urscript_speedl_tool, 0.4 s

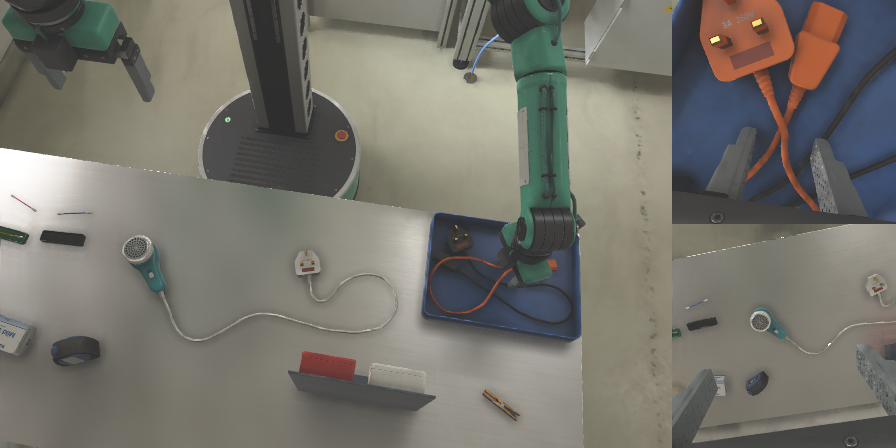R -304 548 443, 0 100 0, 99 0 -17, 110. L 339 1004 348, 0 100 0, 26 0 -96, 44. Camera 1876, 0 91 41, 100 1 0

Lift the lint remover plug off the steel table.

speedl(in_tool([0.000, 0.011, 0.025, -0.10, -0.01, 0.02]), a=5) # right
rq_move(28) # right
speedl(in_tool([0.001, -0.001, -0.035, 0.00, 0.00, 0.00]), a=5) # left
rq_move(153) # left
